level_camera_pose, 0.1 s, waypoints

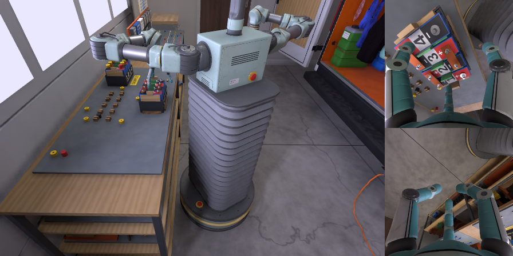R 393 498 1400, 0 100 0, -98 0 -18, 34, tips 0 -25 146, 22 12 147, -22 12 147. L -199 557 1108, 0 100 0, 100 0 -1, 139, tips 0 77 148, 68 -39 148, -67 -39 148. Base. Camera 729, 1 64 77, 100 -1 0
R598624600500600500402500482034t500500500i500500500m500500500 L450639527500600500600500499139t500500500i500500500m500500500 B500500500

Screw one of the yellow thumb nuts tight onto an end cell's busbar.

R598624600500600500402500482035i500501500m499500500 L450638526500600500600500503142t500500499i499500499m500500499
